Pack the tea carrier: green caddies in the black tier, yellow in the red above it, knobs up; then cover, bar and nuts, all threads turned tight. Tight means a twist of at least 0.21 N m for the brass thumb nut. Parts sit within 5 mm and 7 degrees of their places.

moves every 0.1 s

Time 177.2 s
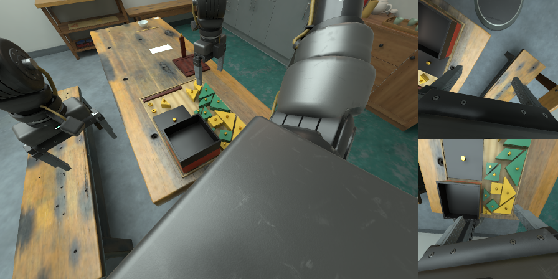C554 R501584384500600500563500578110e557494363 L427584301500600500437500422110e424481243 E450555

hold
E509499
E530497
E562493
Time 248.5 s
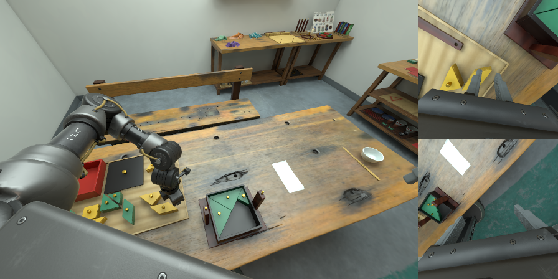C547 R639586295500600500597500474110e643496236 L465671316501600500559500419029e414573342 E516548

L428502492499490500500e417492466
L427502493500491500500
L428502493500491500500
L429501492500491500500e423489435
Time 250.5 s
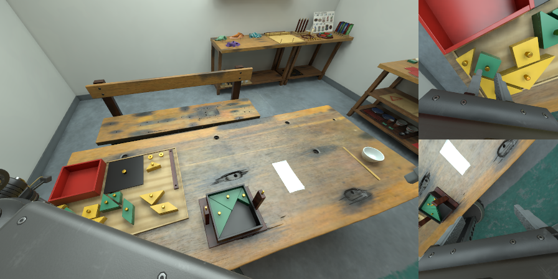C547 R639586295500600500597500474110e643495236 L338673300500600500593500464029e348551267 E516548

L498500500
hold
hold
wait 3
L500508500
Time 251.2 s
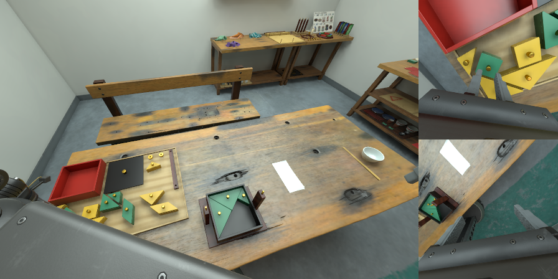C547 R639586295500600500597500474110e643495236 L337673300500600500594500465029e348551267 E516548

L500516500e503505518
L501523500500501500500e505508524
L500524500e506511524
L500520499
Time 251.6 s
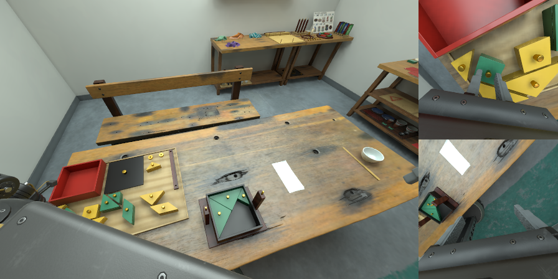C547 R639586295500600500597500474110e643496236 L337683300500600500593500464029e349555275 E516548

L500512499
L500505499
L501502500
hold
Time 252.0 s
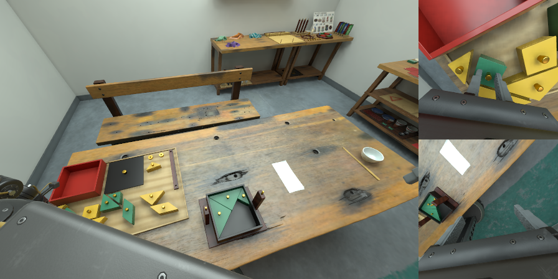C547 R639586295500600500597500474110e643496236 L337685300500600500593500464029e350557279 E516548

hold
L500500500500500500472
hold
hold
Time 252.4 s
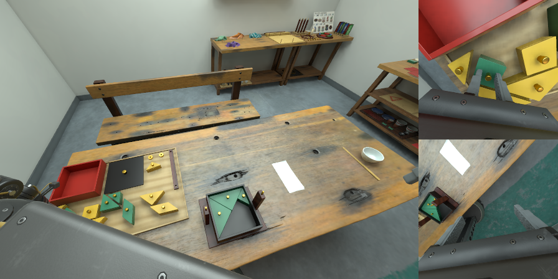C547 R639586295500600500597500474110e643496236 L338685300500600500593500464029e350557279 E516548

hold
hold
hold
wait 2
L500494500
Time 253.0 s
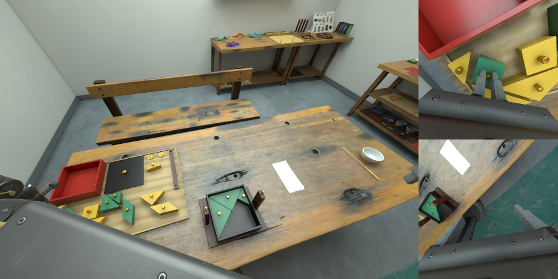C547 R639586295500600500597500474110e643496236 L338685300500600500593500464013e350557279 E516548

L500487500
L500478500
L501473499
L506474501
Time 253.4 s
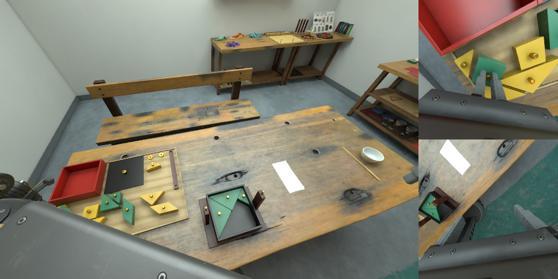C547 R639586295500600500597500474110e643496236 L338676300500600500593500464013e349552272 E516548

L512480503500500500500
L523485507
L533488510
L545490513
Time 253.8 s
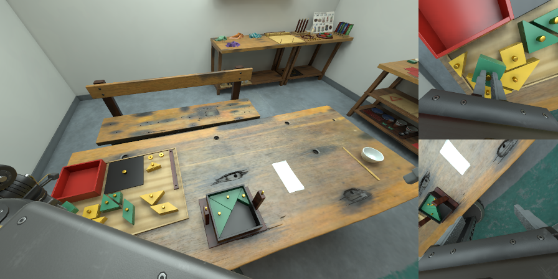C547 R639586295500600500597500474110e643496236 L348670303500600500593500464013e348549268 E516548

L555492514
L565495515
L569496515
L571497515
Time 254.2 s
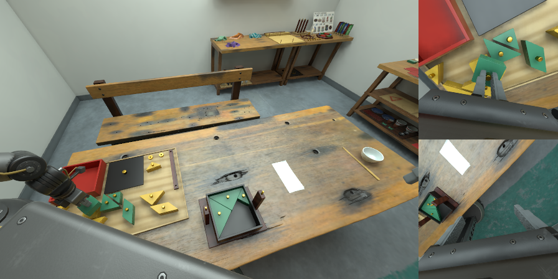C547 R639586295500600500597500474110e643496236 L374668310500600500593500464013e349552274 E516548

L570497514
L571497512
L571497511
L571497510e530524556
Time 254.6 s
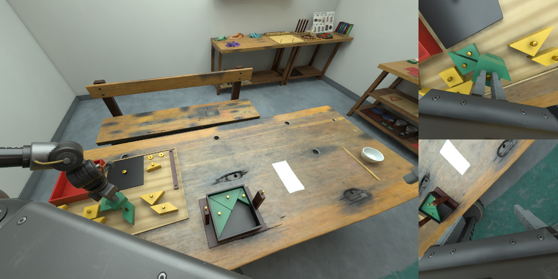C547 R639586295500600500597500474110e643496236 L402667315500600500593500464013e355560291 E516548

L571496509e538523560
L571496507e546522562
L571497505
L570497504
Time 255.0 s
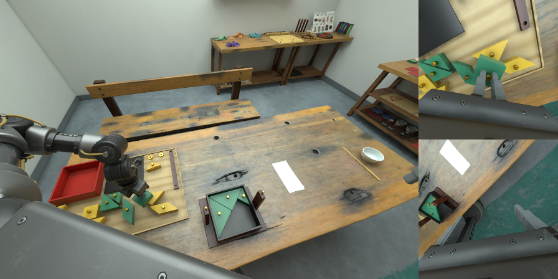C547 R639586295500600500597500474110e643496236 L431665318500600500593500464013e372569316 E516548

L571496503e572512557
L572496501e582501555
L570496501e586492548
L570497499e585495536
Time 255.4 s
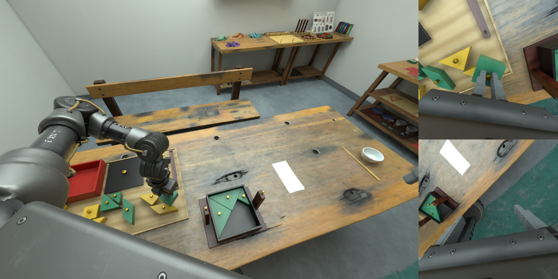C547 R639586295500600500597500474110e643496236 L459664319500600500593500464013e404571338 E516548

L570497498e587491527
L570496496e583491518
L571496496e581494509
L572498494e575500501
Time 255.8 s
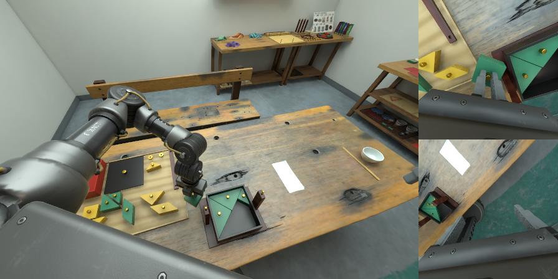C547 R639586295500600500597500474110e643495236 L488663318500600500593500464013e438569347 E516548

L571500493e576493495
L570501492e573491490
L570502491
L566502490
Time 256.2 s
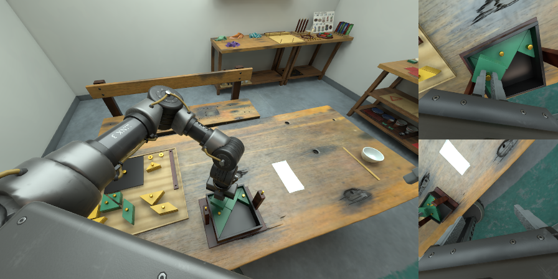C547 R639586295500600500597500474110e643496236 L517664316499600500593500464013e467567344 E516548

L559501490
L548502491
L538502493
L525503495
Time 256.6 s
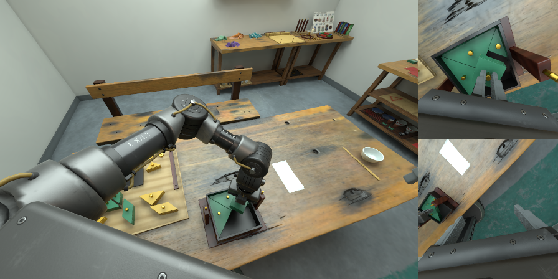C547 R639586295500600500597500474110e642496236 L534664313499600500593500464013e485569336 E516548

L515502497
L506502499
hold
hold
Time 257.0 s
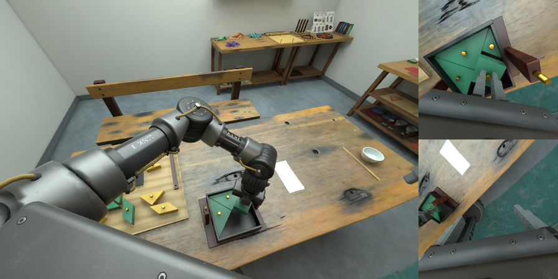C547 R639586295500600500597500474110e643496236 L538665312500600500593500464013e489570334 E516548

hold
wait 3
L500501499
L500503498
L500507497500501500500
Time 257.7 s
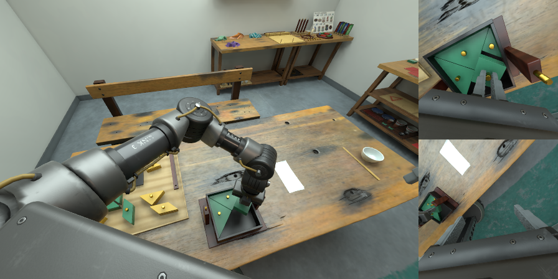C547 R639586295500600500597500474110e643496236 L538666312500600500593500464013e489570334 E516548

L500510498
L500513499
L500515500
L500517500
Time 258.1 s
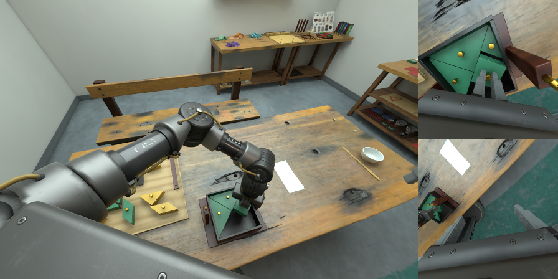C547 R639586295500600500597500474110e643496236 L538671311500600500593500463013e489574333 E516548

L500517500
L500516501
L500514501
L499512502
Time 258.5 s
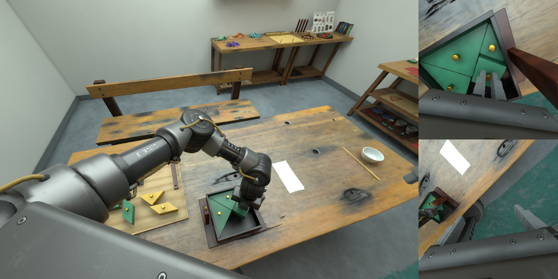C547 R639586295500600500597500474110e643496236 L539678312500600500593500463013e490578331 E516548

L499510502
L500507501
L500504501
hold
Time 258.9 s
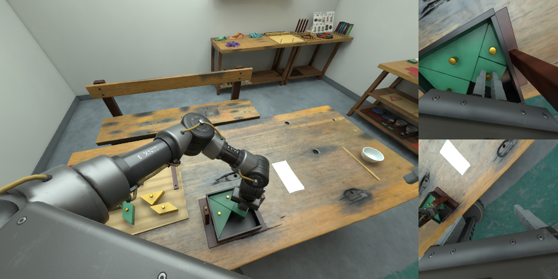C547 R639586295500600500597500474110e643496236 L539681312500600500593500463013e490580330 E516548

hold
L500501500500500500510
L500501500500500500508
hold
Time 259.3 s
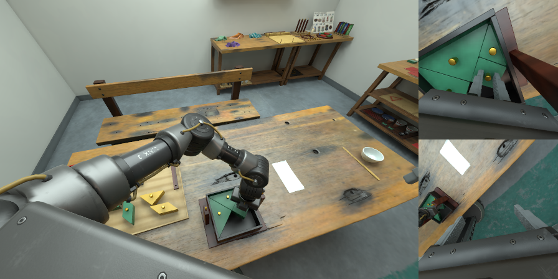C547 R639586295500600500597500474110e643496236 L539681312500600500593500463023e489580330 E516548

hold
L500498500
L500494500
L499488500
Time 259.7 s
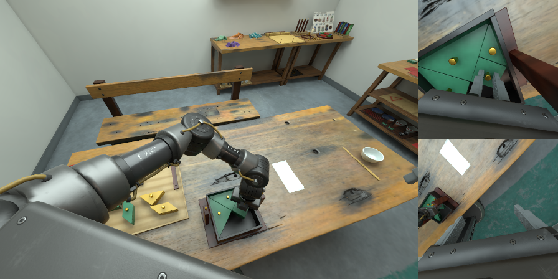C547 R639586295500600500597500474110e643496236 L539680312500600500593500463021e489580331 E516548

L499480500e499484506
L498475500500500500507e499480507
L492478501
L483485501
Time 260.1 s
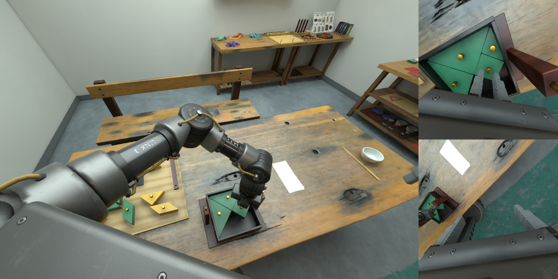C547 R639587295500600500597500474110e643496236 L537672313500600500593500463023e488574333 E516548

L471488503
L460488504
L447488506500499500500
L437490505
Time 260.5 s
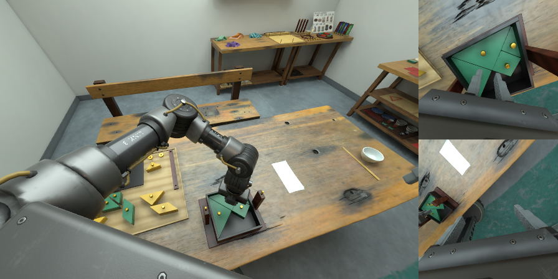C547 R639587295500600500597500474110e643496236 L522667314500600501593500463028e475570341 E516548

L431492506e442491520
L427494507e436491517
L426498507e432494512
L426502506
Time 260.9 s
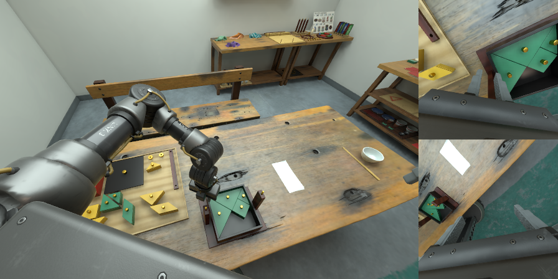C547 R639586295500600500597500474110e643496236 L494664316501600501593500464028e449567347 E516548

L426504507
L427505507
L427505507500499501500
L426506506e416495478
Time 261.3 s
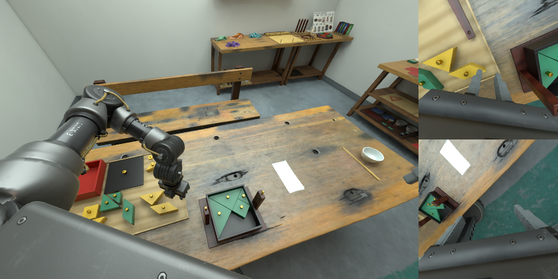C547 R639586295500600500597500474110e643496236 L464666318500600500593500464028e417567344 E516548

L426505506
L427505506
L426505506e416498446
L426506506e423496440
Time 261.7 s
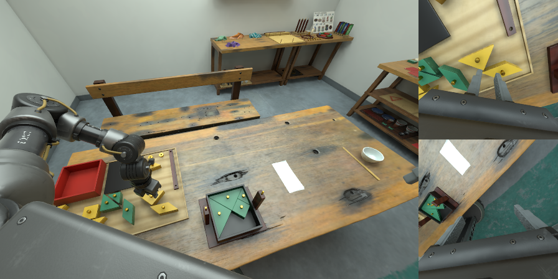C547 R639586295500600500597500474110e643496236 L434668320500600500593500464028e383565327 E516548

L426505507500499500500e436490440
L428505507e449486444
L431505507e461487450
L438505506
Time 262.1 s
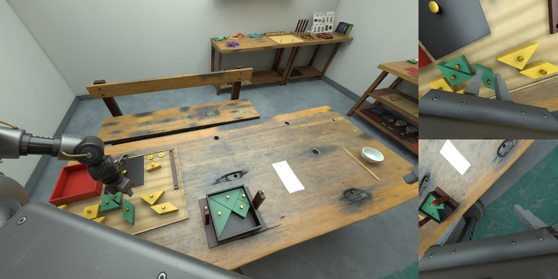C547 R639586295500600500597500474110e643496236 L405671322500600500594500465028e362561304 E516548

L449505505
L460505504
L473505503
L484504502
